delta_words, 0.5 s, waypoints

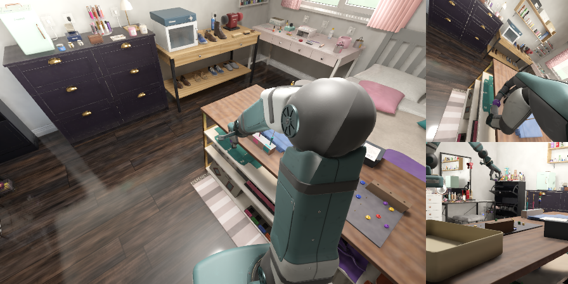R 84 596 560, 0 100 0, -11 0 99, 5, tips 17 30 107, 19 57 108, 7 44 67. Base. Head -8 47. Camera 1677, 0 73 69, 100 0 0

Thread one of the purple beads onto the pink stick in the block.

R left 3 up 3 near 4 tipaway 0 close 3t500501499i501497498m500500500 B552492320
